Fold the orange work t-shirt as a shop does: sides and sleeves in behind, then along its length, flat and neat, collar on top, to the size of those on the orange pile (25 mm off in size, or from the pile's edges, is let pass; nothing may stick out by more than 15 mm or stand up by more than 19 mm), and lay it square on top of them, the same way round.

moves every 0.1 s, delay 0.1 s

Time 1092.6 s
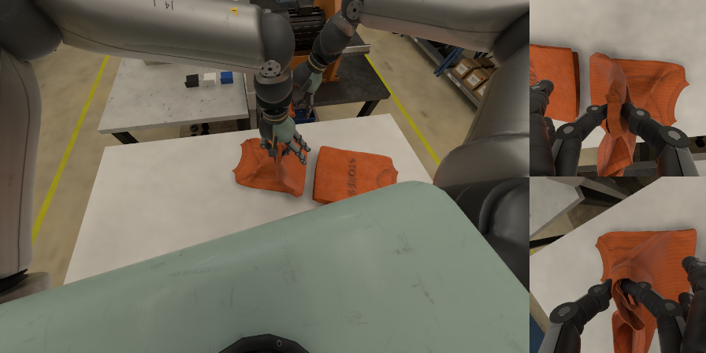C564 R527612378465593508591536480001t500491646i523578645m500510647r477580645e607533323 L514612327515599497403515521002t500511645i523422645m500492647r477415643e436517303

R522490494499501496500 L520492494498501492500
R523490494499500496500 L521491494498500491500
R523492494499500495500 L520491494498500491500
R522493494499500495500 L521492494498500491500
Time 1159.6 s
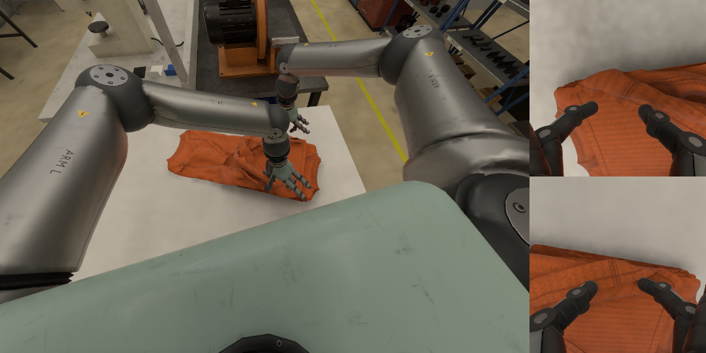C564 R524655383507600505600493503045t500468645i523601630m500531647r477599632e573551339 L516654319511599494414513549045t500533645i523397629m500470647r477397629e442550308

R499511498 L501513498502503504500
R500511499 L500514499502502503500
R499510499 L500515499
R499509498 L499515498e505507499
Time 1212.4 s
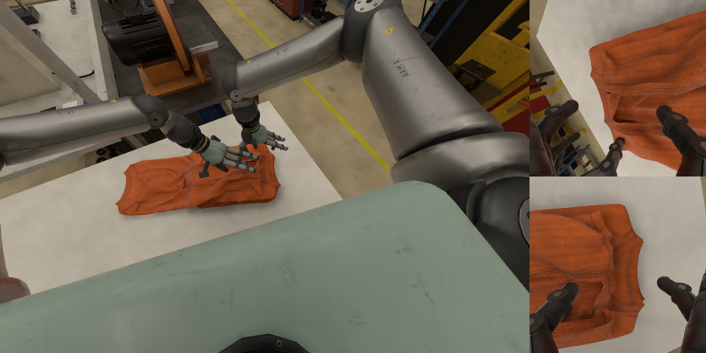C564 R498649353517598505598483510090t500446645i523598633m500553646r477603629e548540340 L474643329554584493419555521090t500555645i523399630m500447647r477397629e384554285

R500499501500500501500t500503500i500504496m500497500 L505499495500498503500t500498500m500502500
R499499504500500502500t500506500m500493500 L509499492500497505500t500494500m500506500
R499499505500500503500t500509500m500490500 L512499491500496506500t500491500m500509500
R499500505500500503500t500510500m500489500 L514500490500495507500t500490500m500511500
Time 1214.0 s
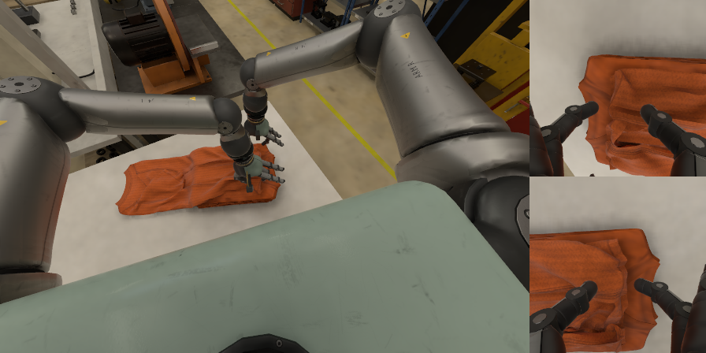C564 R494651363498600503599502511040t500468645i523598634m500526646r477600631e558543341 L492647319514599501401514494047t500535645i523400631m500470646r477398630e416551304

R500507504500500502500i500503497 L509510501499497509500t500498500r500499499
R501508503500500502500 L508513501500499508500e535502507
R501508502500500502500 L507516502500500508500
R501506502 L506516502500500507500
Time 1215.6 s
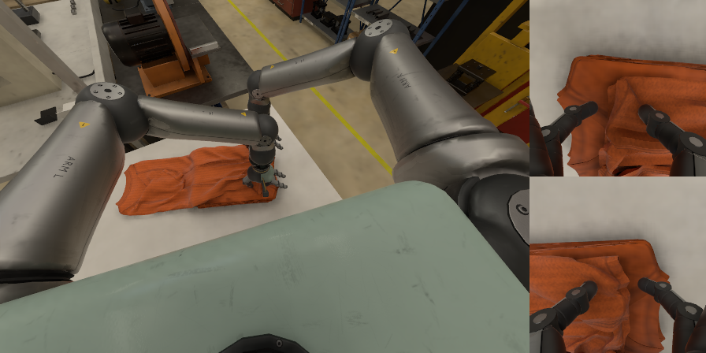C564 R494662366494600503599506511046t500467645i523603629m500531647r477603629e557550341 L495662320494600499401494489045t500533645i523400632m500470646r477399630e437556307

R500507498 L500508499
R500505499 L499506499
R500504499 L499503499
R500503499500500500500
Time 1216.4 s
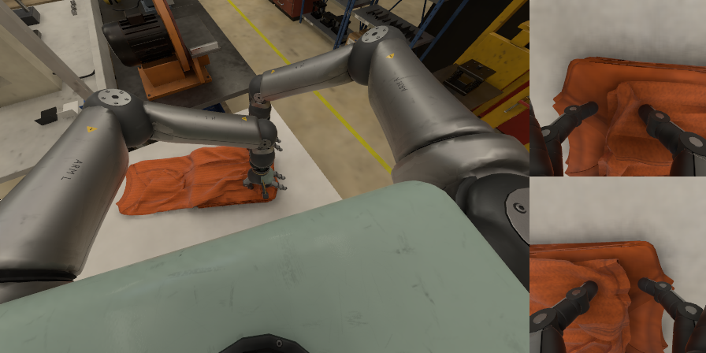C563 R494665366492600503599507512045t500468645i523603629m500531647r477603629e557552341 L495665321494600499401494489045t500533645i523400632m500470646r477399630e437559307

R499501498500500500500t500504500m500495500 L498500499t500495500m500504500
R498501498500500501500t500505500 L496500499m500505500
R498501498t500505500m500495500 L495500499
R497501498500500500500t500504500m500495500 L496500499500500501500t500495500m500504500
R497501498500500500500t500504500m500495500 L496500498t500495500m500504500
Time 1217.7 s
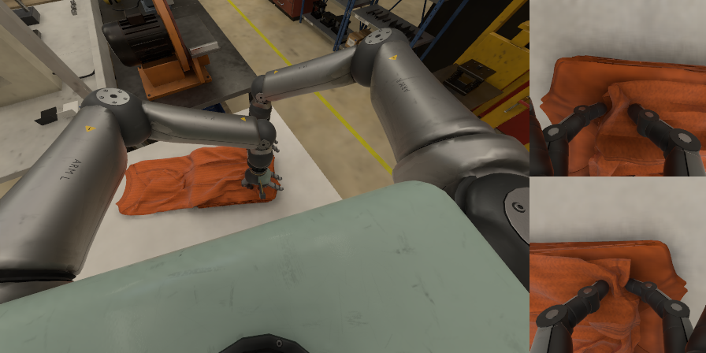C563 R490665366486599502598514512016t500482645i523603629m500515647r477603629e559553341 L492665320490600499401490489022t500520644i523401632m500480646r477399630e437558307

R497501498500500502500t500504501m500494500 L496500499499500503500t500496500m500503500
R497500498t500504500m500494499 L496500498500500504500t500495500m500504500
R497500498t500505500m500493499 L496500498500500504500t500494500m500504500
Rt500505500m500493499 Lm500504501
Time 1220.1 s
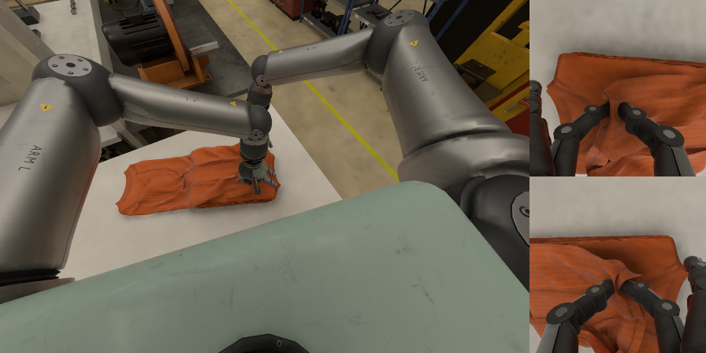C564 R487650365480598499597520511001t500489645i523579645m500507647r477588641e564546340 L488651319491600499401491489000t500508646i523413641m500490647r477411640e432544307

R492479497500500503500r500496502 L492480498500500496500i500498498
R491480497500500502500r500498501 L491480498501500496500
R490479498499500503500r500498501 L490480498501500495500
R490480497499499503500r500497501 L490481498500500495500
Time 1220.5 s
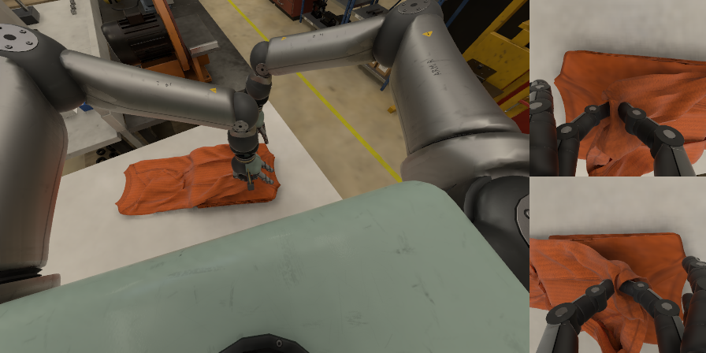C564 R483640365475597499596525511001t500489645i523578645m500507647r477583643e565541340 L485641319498600500401498489000t500508646i523417644m500490647r477411640e421535304

R489480497500500503500r500498501 L489481497500500495500
R489481497500500503500r500498501 L489481497501500495500
R488481497499500503500r500497501 L488482497501500495500
R488483497499500502500r500498501 L488484497500500495500
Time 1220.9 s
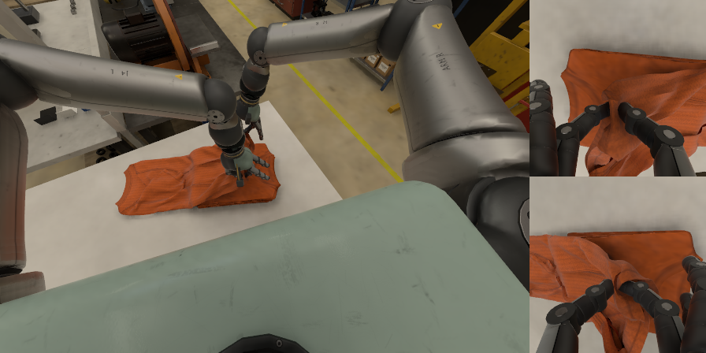C564 R479633364471596499595529511001t500489645i523578645m500507647r477581644e566539340 L481634319505600501401505489000t500508646i523417644m500490648r477411640e413532301

R488484498500500502500r500498500 L488484498500500495500
R488485497r500499500 L488486498501500495500
R488486497500500502500e492493500 L489487497501500495500
R488487497 L489487497500500496500
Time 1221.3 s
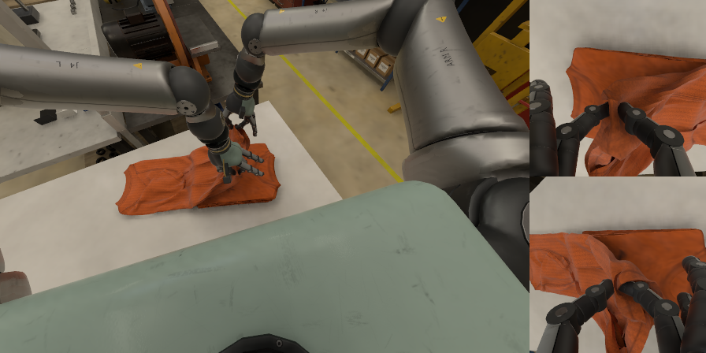C564 R474626364468595498594532511001t500489645i523578645m500507647r477578645e564536340 L476628318512599502401512489000t500507646i523417644m500490648r477411640e402529296

R489488497500500501500 L489488498500500496500
R489490497500500501500 L490490498500500496500
R490491498500500501500 L491490498501500497500
R494493498 L494493498501500498500
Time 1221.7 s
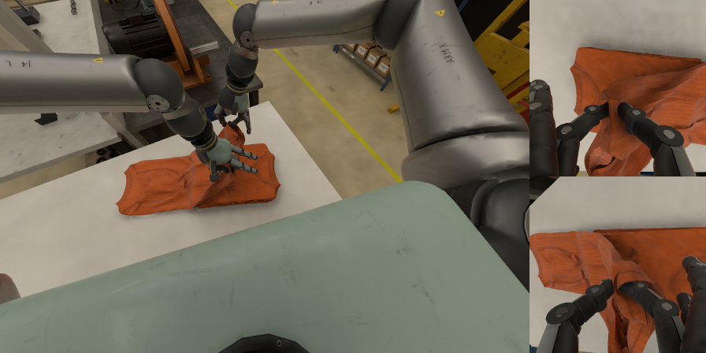C563 R468621363466594498594534511001t500489645i523578645m500507647r477578645e560534340 L471623318519598502403519489000t500507646i523417644m500490648r477411640e392528289

R498496498
hold
hold
hold
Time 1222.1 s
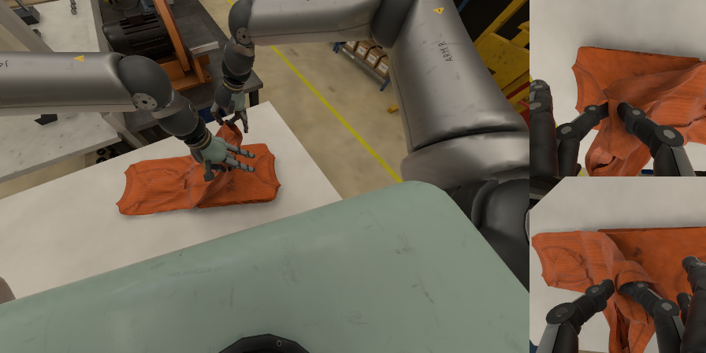C563 R467620363466594498593534511001t500489645i523578645m500507647r477578645e560534340 L470622317521598503403521489000t500507646i523417644m500490648r477411640e391528288

hold
hold
R501499499
hold
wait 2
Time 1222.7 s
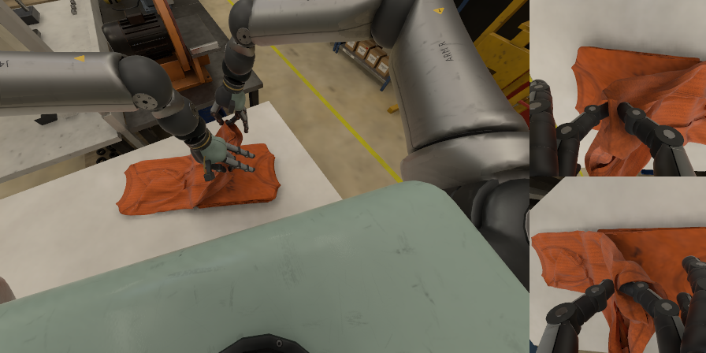C564 R467620363466594498593534511001t500489645i523578645m500507647r477578645e560534340 L470622317520598503403521489000t500507646i523417644m500490648r477411640e391528288

R501499499 L501500499
R503499500 L502500500 B500500501
R506499500500501500500 L504499501500501500500e506497503 B500501504
R509500501 L507499501500502500500 B499501507
R511499502500502500500 L508499502500502500500 B499502509
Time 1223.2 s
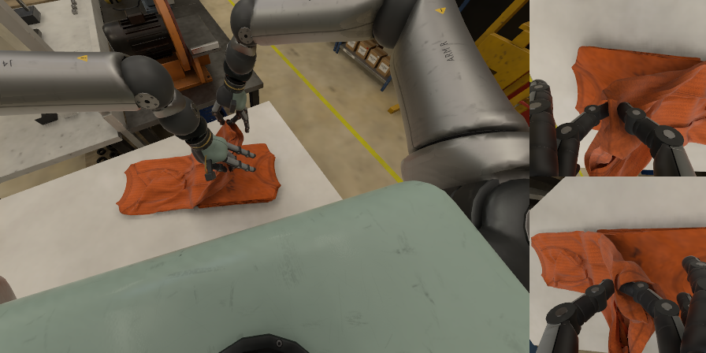C564 R468620363466594498594534510001t500489645i523578645m500507647r477578645e561534340 L471621318520598502403520490000t500507646i523417644m500490648r477411640e392527289

R514499503500503500500 L510499503500502500500 B499502511
R516499504500503500500 L512499503500503500500 B499503514
R519500505500503500500 L514499504500503500500 B499503516
R521499504500503500500 L515499505501503500500 B499503517
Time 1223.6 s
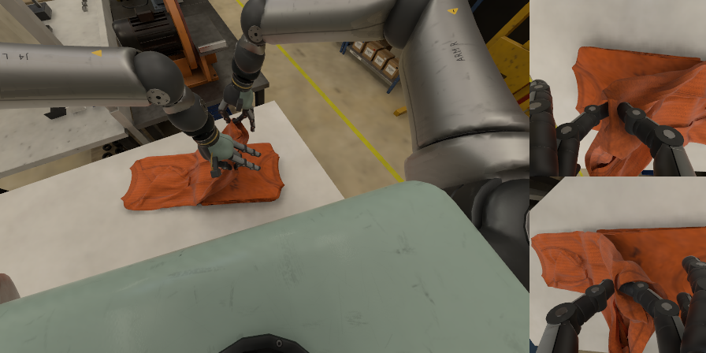C564 R475620366466594499594534507001t500489645i523578645m500507647r477578645e567534339 L476621320520598501402520493000t500507646i523417644m500490648r477411640e397527292

R523499505500504500500 L516499505501504499500 B498504519
R524499505500504500500 L518499505500505499500 B498504521
R525499504501504500500 L519499504500505500500 B498504522
R527499505501505500500 L520499504500504500500 B498504522
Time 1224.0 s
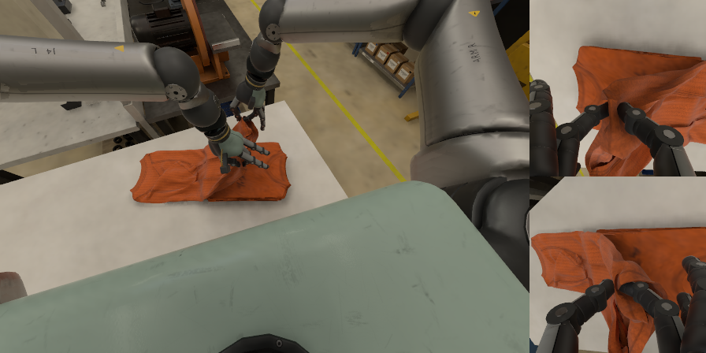C564 R484620368466594501594534502001t500489645i523578645m500507647r477578645e575534338 L482621322521598500402521499000t500507646i523417644m500490648r477411640e402528295

R528499505500505500500 L520500505500504500500 B498505523
R528499504500504500500 L520499505500505500500e521498509 B498505523
R528499503500505500500 L520499504501505500500e522497508 B498504524
R528499502500505500500e519498492 L520499504501505500500 B498504524
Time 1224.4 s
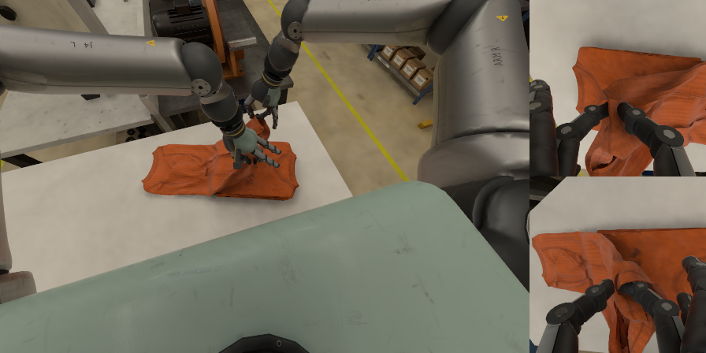C564 R495620370466594504594534496001t500489645i523578645m500507647r477578645e585535335 L491622325521598499402521505000t500507646i523417644m500490648r477411640e411528299

R527499502500504500500 L519499503500504500500 B498504522
R525498502500504500500 L519499502500504500500 B498504521
R524499501500504499500 L518500501500504500500 B498504521
R523499500500504499500 L517499502500504499500 B498504520
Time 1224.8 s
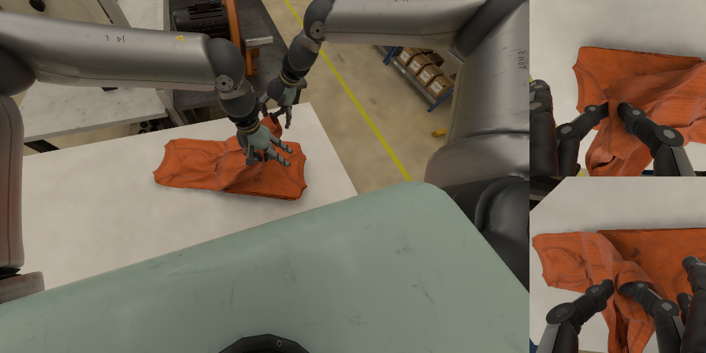C564 R507620372466594506593534489001t500489645i523578645m500507647r477578645e595534331 L500621327520598497403520512000t500507646i523417644m500490648r477411640e420527303

R521499499500504500500 L514499501501504499500 B499504518
R519499499500503500500 L513499500501503500500 B499503516
R516499500500503500500 L512499500500503500500 B499503514
R514499499 L511499500 B499502512
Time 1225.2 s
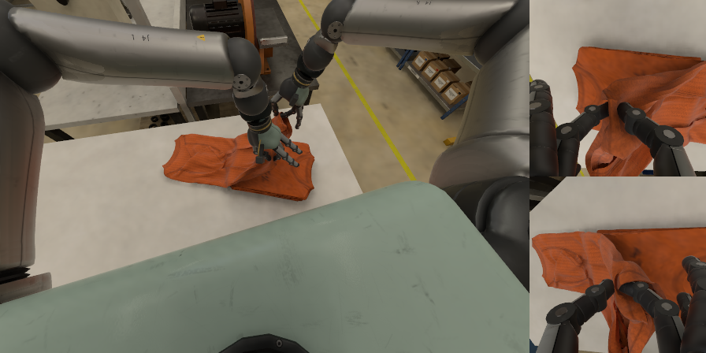C563 R517620372467594508593534484001t500489645i523578645m500507647r477578645e602535327 L507621328520598497404521517000t500507646i523417644m500490648r477411640e426527304

R511499499500502500500 L508499500500502500500 B499502509
R507499499 L505499500 B499501507
R504499498500501500500 L503499499 B499501505
R502499498
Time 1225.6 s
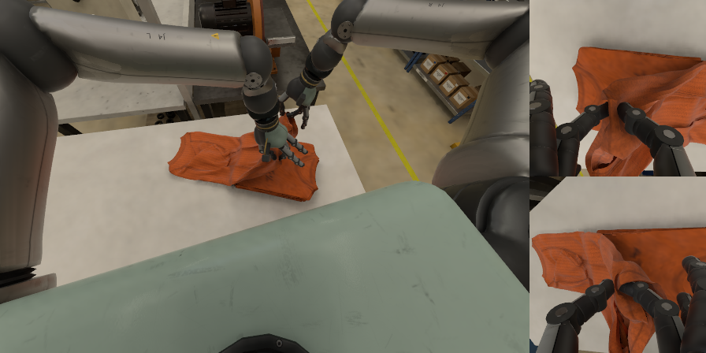C564 R522620373467594509592534481001t500489645i523578645m500507647r477578645e605536324 L510621328520598496404521520000t500507646i523417644m500490648r477411640e430528305

hold
hold
R499499499
hold
hold
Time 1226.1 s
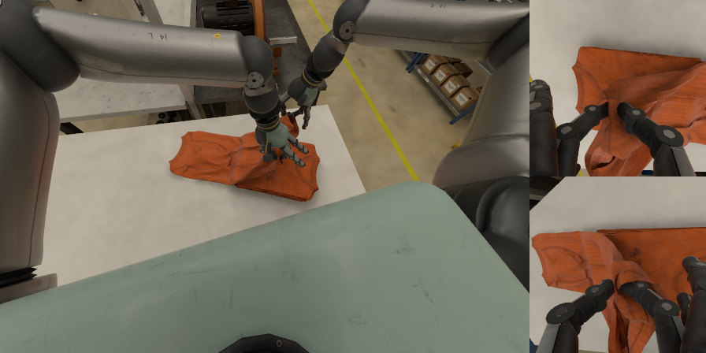C564 R523620373467594509592534481001t500489645i523578645m500507647r477578645e606536324 L511621328520598496404521520000t500507646i523417644m500490648r477411640e430528305

hold
B502504500
B507513500
B513524500
B519534501
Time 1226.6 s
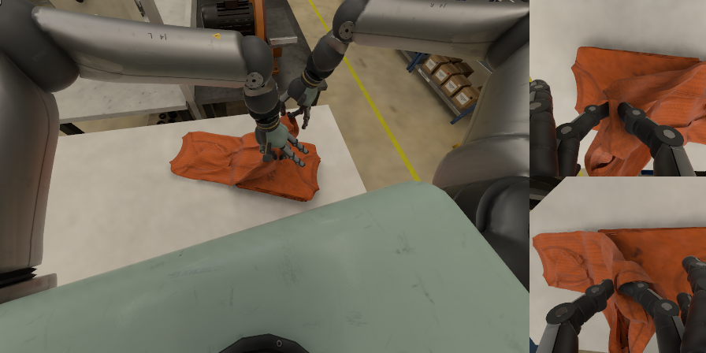C563 R522620373466594509592535481001t500489645i523578645m500507647r477578645e604536325 L510621329520598496404520520000t500507646i523417644m500490648r477411640e428528305

B524543501
B528549501
B530554500
B531556500
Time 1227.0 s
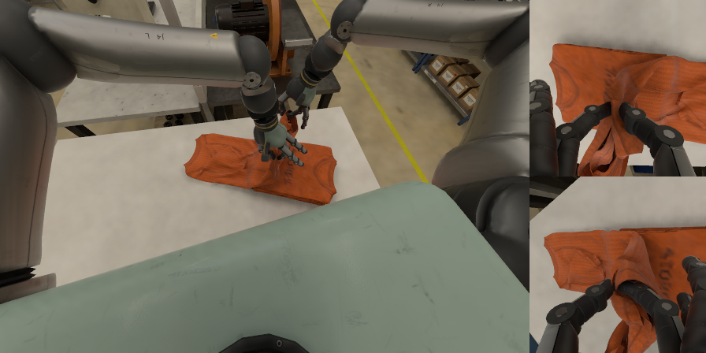C563 R522620373467594509592534481001t500489645i523578645m500507647r477578645e605536325 L510621329520598496404521520000t500507646i523417644m500490648r477411640e429528305

B531556500
B530553501
B528550501
B524544501
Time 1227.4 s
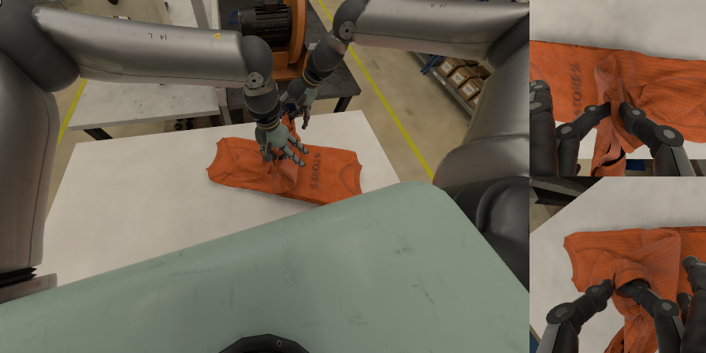C563 R523620373467594509592534481000t500489645i523578645m500507647r477578645e603536325 L511621328520598496404521520000t500507646i523417644m500490648r477411640e428528306

B520535501
B515527500
B509516500
hold
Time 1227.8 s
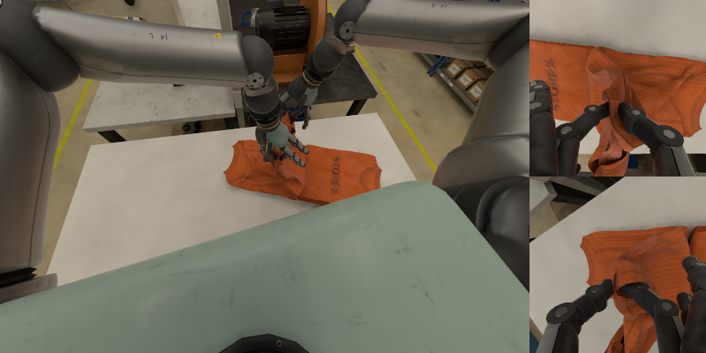C564 R523620372467594509592534481000t500489645i523578645m500507647r477578645e608536323 L512621328521598496404521520000t500507646i523417644m500490648r477411640e432528305

hold
hold
hold
hold
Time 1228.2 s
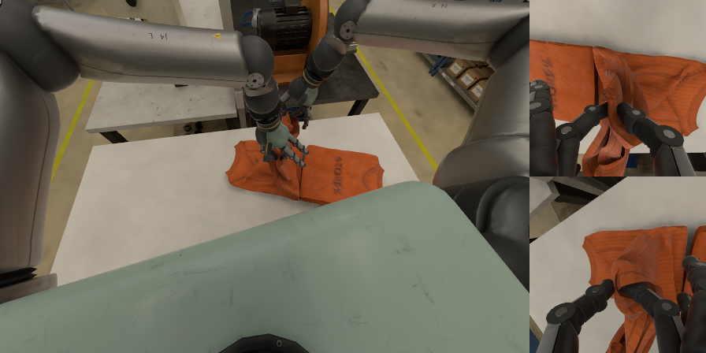C563 R523620372467594509592534481000t500489645i523578645m500507647r477578645e606536324 L511621328520598496404521520000t500507646i523417644m500490648r477411640e430528305

hold
hold
hold
hold
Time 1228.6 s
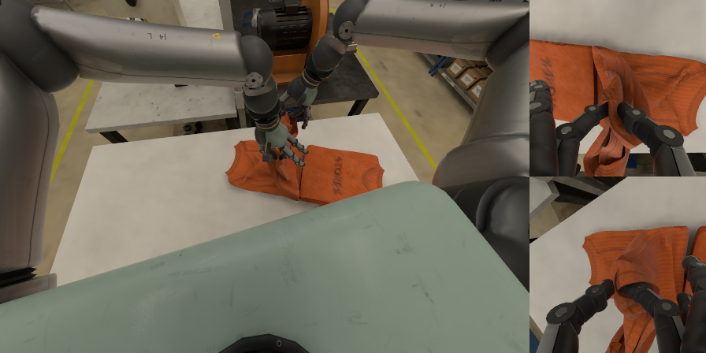C564 R523620373467594509592534481000t500489645i523578645m500507647r477578645e606536324 L511621328520598496404521520000t500507646i523417644m500490648r477411640e431528305

hold
hold
hold
hold
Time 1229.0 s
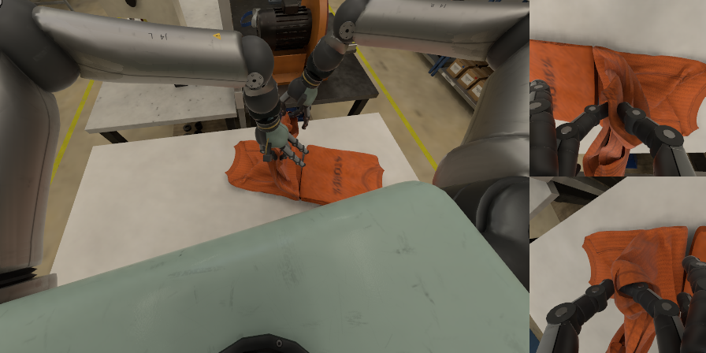C564 R523620373467594509592534481000t500489645i523578645m500507647r477578645e606536324 L511621328520598496404521520000t500507646i523417644m500490648r477411640e430528305

hold
hold
hold
R495504499501500498500 L496505499500500499500
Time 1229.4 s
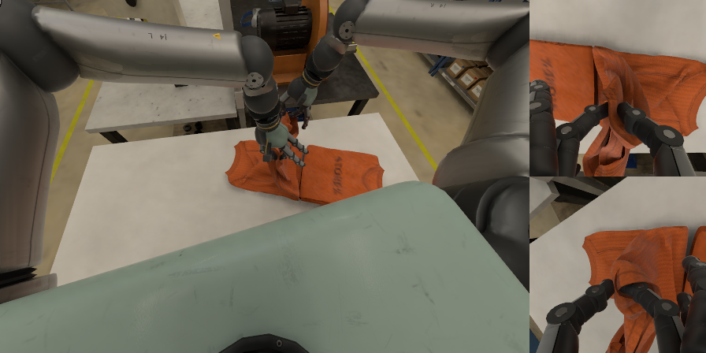C564 R523620373467594509592534481000t500489645i523578645m500507647r477578645e606536324 L511621328520598496404521520000t500507646i523417644m500490648r477411640e430528305

R490510500501500496500 L492511499501500498500
R486514501501500494500 L489515499501500497500
R485515501501501493500 L488516500501500497500
R484517500501501493500 L487517500501500497500
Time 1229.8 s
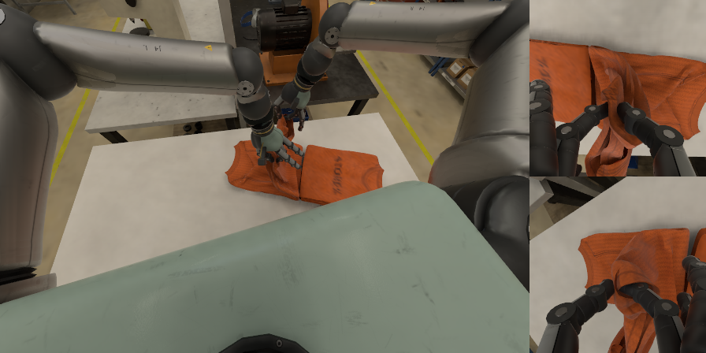C564 R518626373474596510594527481000t500489645i523578645m500507647r477578645e598536329 L507628329524597497405524520000t500507646i523417644m500490648r477411640e425532305

R484517500502500493500 L488518500502501497500
R484518501502500493500 L486519500502501497500
R482519501503501493500 L484519500501500497500
R481519501503501493500 L482518501501500497500
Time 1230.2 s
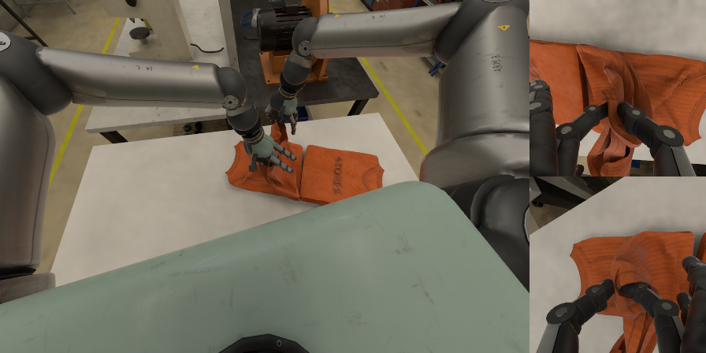C564 R512633374483598512596519481000t500489645i523578645m500507647r477578645e589538334 L502635329527596498406527522000t500507646i523417644m500490648r477411640e420537304

R480519501503501494500 L482519501502500496500
R481519502503501494500 L483519501502500496500e482513494
R482519501503501494500 L483519501501500497500e484510495
R483518501503501494500 L484517501501500498500
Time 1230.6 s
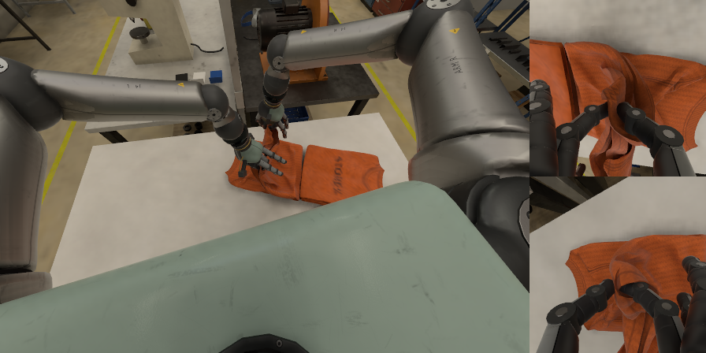C564 R504643376494598516598509480000t500489645i523578645m500507647r477578645e571542339 L495644331533595500408532522000t500507646i523417644m500490648r477411640e410543302

R483517502502501495500 L485517501501500498500
R484517501502501496500 L486516501502500497500
R486516501502500496500 L486515502
R488514501502500496500 L489513501501500498500
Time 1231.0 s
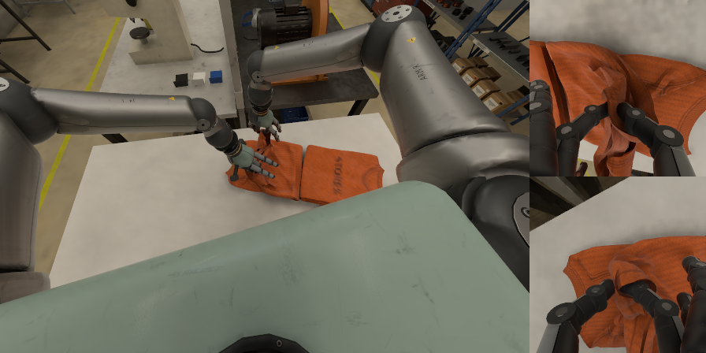C564 R498650377500598519598504479000t500489645i523578645m500507647r477578645e561545341 L489651331536593502409534523000t500507646i523417644m500490648r477411640e406548300

R490511501502501497500 L491511501
R494506499 L495507500
R498501499501500499500 L498501499
hold
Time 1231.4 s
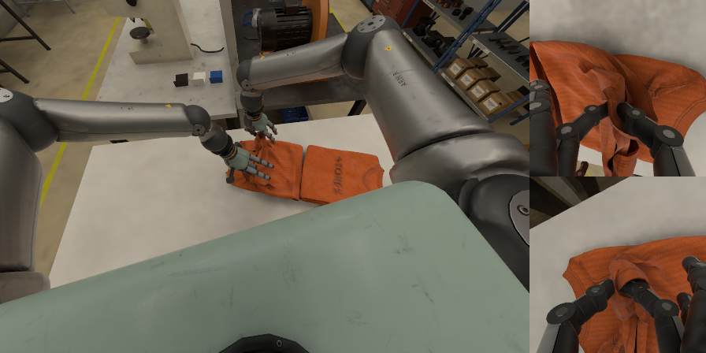C564 R495654378504598520598500479000t500489645i523578645m500507647r477578645e553548341 L486656332537593502409535523000t500507646i523417644m500490648r477411640e403551298

hold
hold
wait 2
R497500499 L497500500500500499500
R493500500501500499500 L493500501
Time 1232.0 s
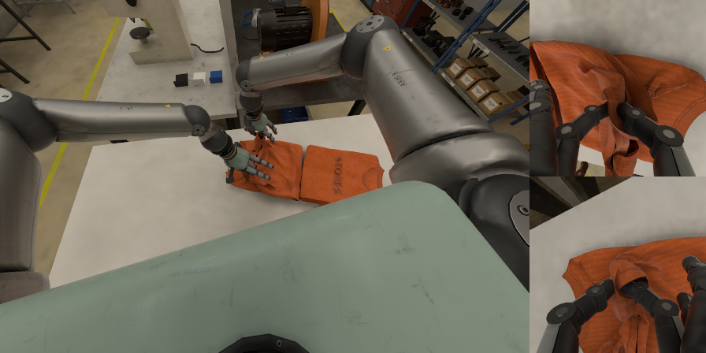C564 R494654378505598521598500479000t500489645i523578645m500507647r477578645e552548341 L486655332537593502409535523000t500507646i523417644m500490648r477411640e403551298

R489501500502500498500 L489501501501501498500
R488502500502501498500 L488502501
R488503500502501498500 L488504500501500498500
R489504500503500498500 L489504501500500498500
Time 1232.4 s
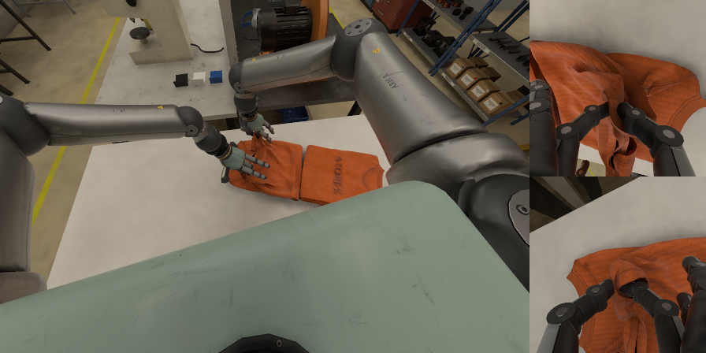C564 R490655379507597522598498478000t500489645i523578645m500507647r477578645e547549340 L482656333539592502410537524000t500507646i523417644m500490648r477411640e399552296

R489505500503500497500 L489506501500500498500
R490506500 L491507501501500499500
R491507500501501498500 L491508501501500499500
R493508500502501498500 L492508501501500499500
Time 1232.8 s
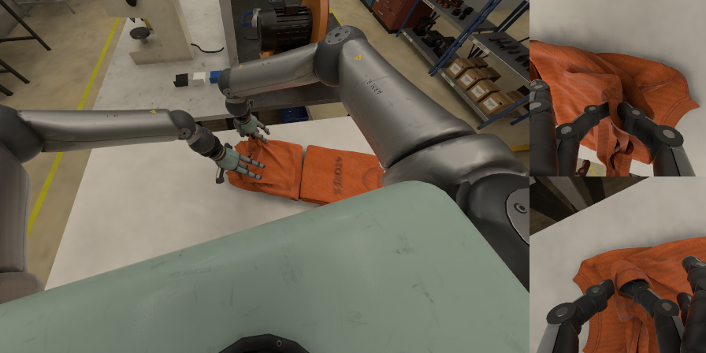C564 R486658379510596525597496478000t500489645i523578645m500507647r477578645e539552339 L477659334541591503411539524000t500507646i523417644m500489648r477411640e396554294

R494508499 L494508500
R496507499501500499500 L496507500
R498504500 L498504500
hold
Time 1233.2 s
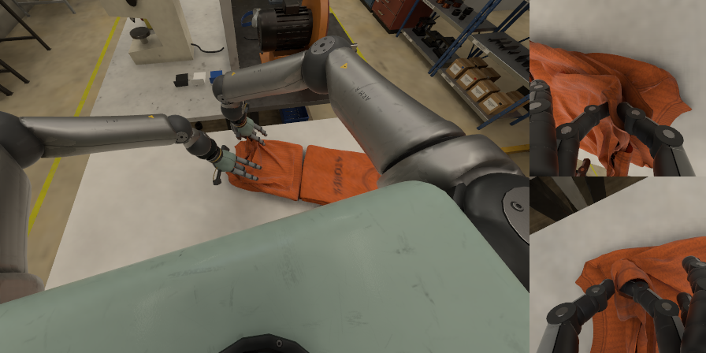C564 R483662380513595527597493477000t500489645i523578645m500507647r477578645e533555337 L474663335542591504412540525000t500507646i523417644m500489648r477411640e395556292

R501499499
hold
hold
hold
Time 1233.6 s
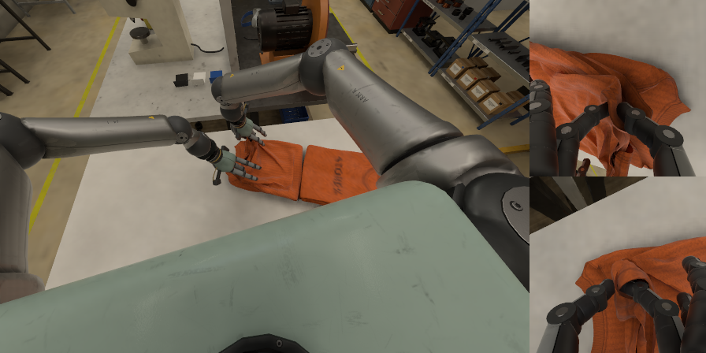C564 R483662380513595527597493477000t500489645i523578645m500507647r477578645e533555337 L474663335542591504412540525000t500507646i523417644m500489648r477411640e395556292

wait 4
R498501499501500499500 L500501499500500499500
R494503499 L499504499e501501500
R492505499502500499500 L498507499500500499500
R493506500502501499500 L498507499
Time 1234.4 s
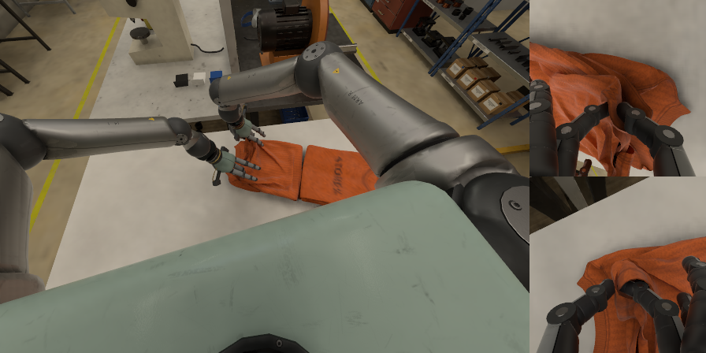C564 R481663380514595528597493477000t500489645i523578645m500507647r477578645e530557336 L474665335543590504412541525000t500507646i523417644m500489648r477411640e394557292

R495507500502501499500 L498509499500500499500
R496508500502500499500 L498508499
R497510499 L498509499
R498510499 L498508499
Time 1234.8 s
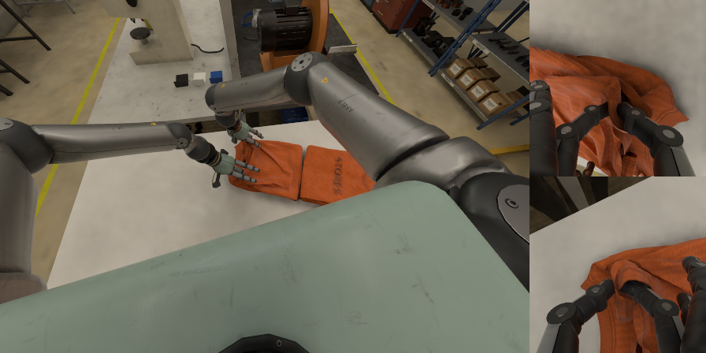C564 R479667381516594530597492476000t500489645i523578645m500507647r477578645e525560334 L473669335544590503413542525000t500507646i523417644m500489648r477411640e395559292

R499510500501500500500 L499508499
R499510499 L499508499
R500509499 L499507499
R501507499 L499505499
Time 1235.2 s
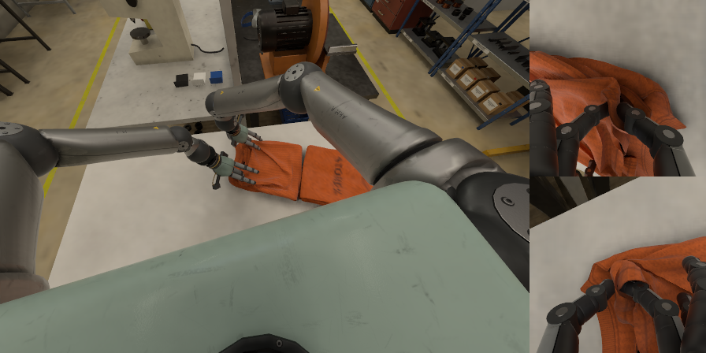C564 R477672381516594531597492476000t500489645i523578645m500507647r477578645e523563332 L472673335544590503413542525000t500507646i523417644m500489648r477411640e395562292

R501504499 L500503499
hold
hold
hold
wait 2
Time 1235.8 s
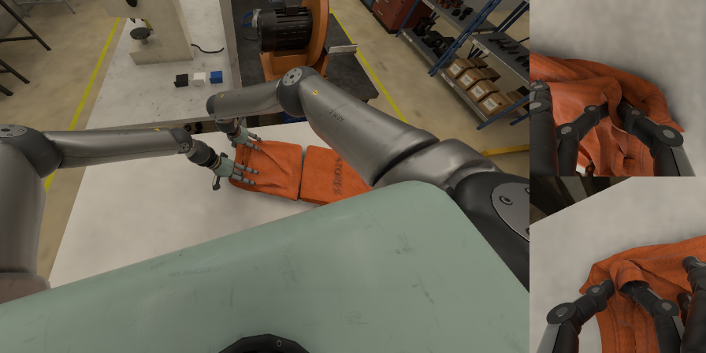C564 R477674381516594531597492476000t500489645i523578645m500507647r477578645e522565332 L472674335544590503413542525000t500507646i523417644m500489648r477411640e395563292

hold
R501499500 L500499498500500501500
R502499501 L499499496501500502500
R502499501500500499500 L499499495501500502500
R502499502 L499500495501500503500
R501499502500501499500 L499500496
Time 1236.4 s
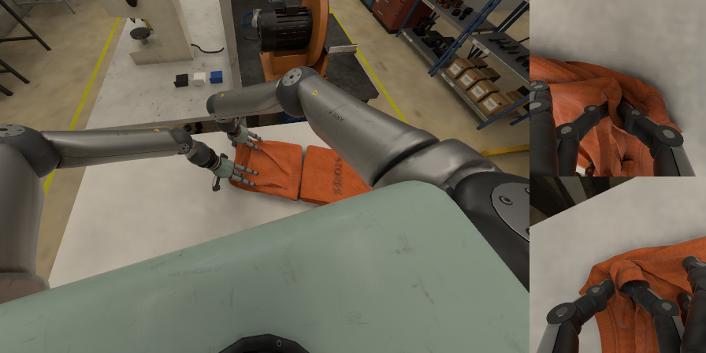C564 R478674382516594531597491476000t500489645i523578645m500507647r477578645e521565331 L471674334542590504412540525000t500507646i523417644m500489648r477411640e395563291

R501499501 L500499497500500502500
L500499498
hold
hold
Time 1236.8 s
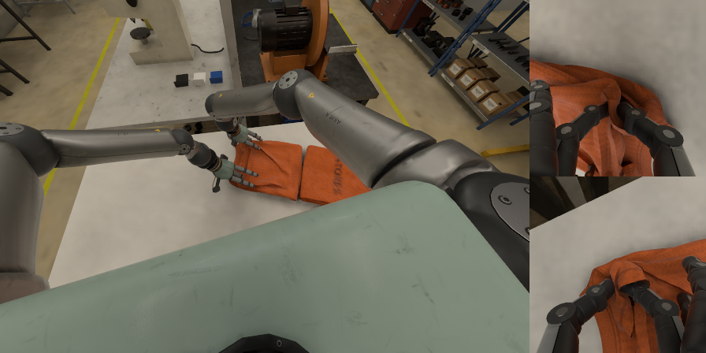C564 R478674382518593531596490475000t500489645i523578645m500507647r477578645e520566331 L471674333540592505411537525000t500507646i523417644m500489648r477411640e395562292

hold
hold
R499499500 L501499499501499503500i500495497
R496500500t500509495i500504498m500485492r500505498 L502500499501499505500t500490494m500517491r500498498
R496500500t500498498i500515492m500500497r500513493 L501500499501499506500t500504498i500491494m500503496r500496497
